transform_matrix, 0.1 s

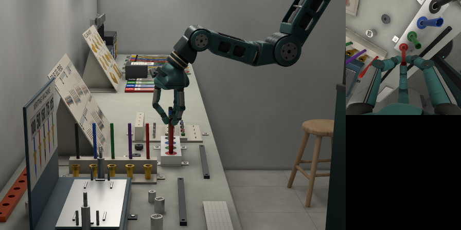R 186 491 138, 0 1 -100, -35 -94 0, 9, tips 0 -13 154, 11 7 154, -11 6 154. Base. Camera -1227 1226 564, 86 -45 -25, -46 -89 1
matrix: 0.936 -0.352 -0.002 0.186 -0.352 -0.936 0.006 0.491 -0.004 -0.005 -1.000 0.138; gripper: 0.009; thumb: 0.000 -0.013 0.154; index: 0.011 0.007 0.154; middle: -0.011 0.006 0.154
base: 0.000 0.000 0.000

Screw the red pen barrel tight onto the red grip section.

matrix: 0.937 -0.350 -0.001 0.187 -0.350 -0.937 0.005 0.490 -0.003 -0.004 -1.000 0.136; gripper: 0.000; thumb: 0.000 -0.007 0.150; index: 0.002 0.002 0.148; middle: -0.003 0.002 0.148
